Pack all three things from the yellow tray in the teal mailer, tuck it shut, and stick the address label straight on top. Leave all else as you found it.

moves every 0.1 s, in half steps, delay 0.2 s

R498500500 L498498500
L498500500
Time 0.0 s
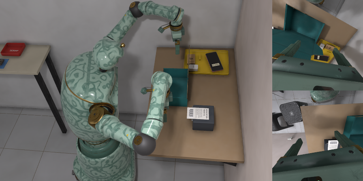C548 R497801484500600500495500600110e476768418 L522793591500600501495499600110e469756637

hold
Re498496500 Le500498500
R500500500e498494498 L500500500e500496500
Re496494498 Le500494500
Re496494498 Le500494502
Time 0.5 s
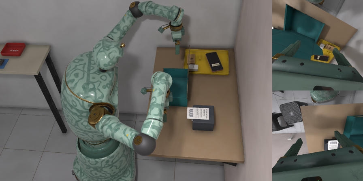C548 R497801484500600500495500600110e476767418 L522793591499600501495499600110e469756637

hold
Re494488498 Le498490502
hold
Re492484498 Le496486500
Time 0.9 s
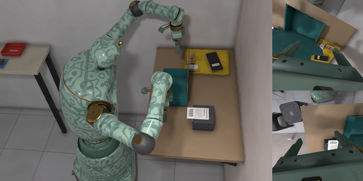C548 R497802484500600500495500600110e475766418 L522793591499600501495499600110e469754637

Re492484498 Le498488500
Re490480499 L500498500e496482500
R496502500e492484498 Le498486500
Re492484498 Le498486500
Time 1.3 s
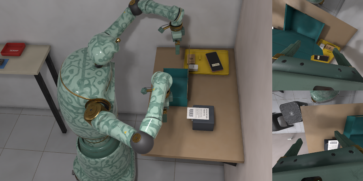C548 R497801484500600500495500600110e473762417 L522793591499600501495499600110e468751637

Re490480499 Le496484500
Re490478499 Le496482500
Re490478499 Le496482498
Re492480498 Le496482500
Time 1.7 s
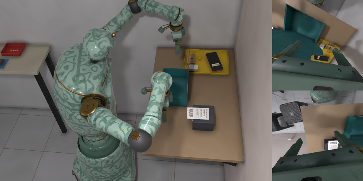C548 R497802484500600500495500600110e471758417 L522793591499600501495499600110e467748637

Re492480500 Le496484498
R498498500e492478500 Le498482500
Re492478500 L500500500e496482498
Re492480500 Le496484498
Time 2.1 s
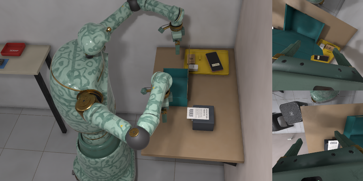C548 R497802484500600500495500600110e470753417 L522793591499600501495499600110e467744637

Re492478500 L500500500e496484498
Re492478500 Le496482498
Re492480500 Le496482498
Re492478502 Le496480496
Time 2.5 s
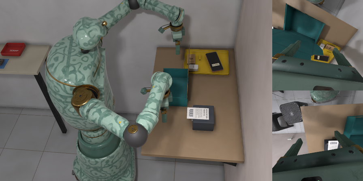C548 R497802484500600500495500600110e468749418 L522793591499600501495499600110e466740636

Re492474502 Le496478496
R498500498e492476502 Le496480496
Re492478502 L500498500e496480496
R498498500e494476502 Le496480494
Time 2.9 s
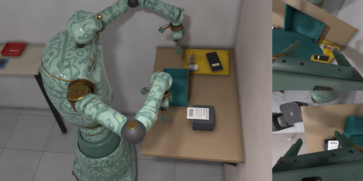C548 R497802484500600500495500600110e467744418 L522793591499600501495499600110e465736635

Re494478504 Le496482496
R498498500e494478504 Le496482496
Re494478504 Le496480494
Re494476504 Le496480494
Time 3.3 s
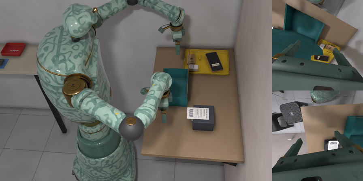C548 R497802484500600500495500600110e466739419 L522793591499600501495499600110e464732634

Re494476506 Le498478494
Re494476506 Le498478492
R498498500e496478506 Le498478492
Re496478506 Le498480494
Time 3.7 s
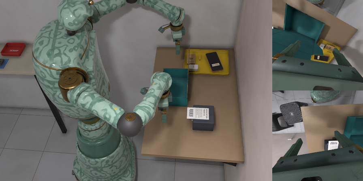C548 R497802484500600500495500600110e465734420 L522793591499600501495499600110e464728633

Re496480506 Le498484494
Re496482506 Le498484494
Re496484504 L500496498e498486494
Re496486504 Le498488494
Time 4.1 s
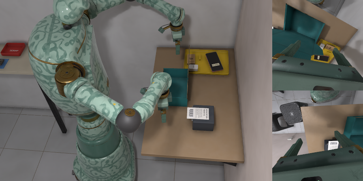C548 R497802484500600500495500600110e464730422 L522793591499600501495499600110e463724631

Re498488504 Le498488496
Re498490502 Le498488496
R498498500e498492502 Le498492498
Re498490502 Le498492498
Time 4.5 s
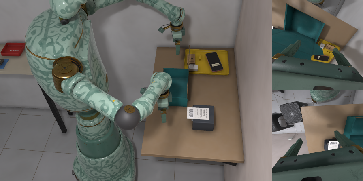C548 R497802484500600500495500600110e464728423 L522793591499600501495499600110e463722630

hold
Re498494500 L500496500e500494498
hold
hold
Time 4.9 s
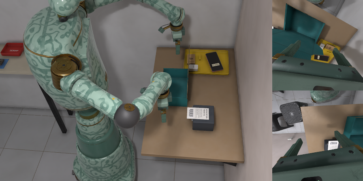C548 R497802484500600500495500600110e463726423 L522793591499600501495499600110e463721629

hold
hold
L498498500
L496500498
L491502490498504500500
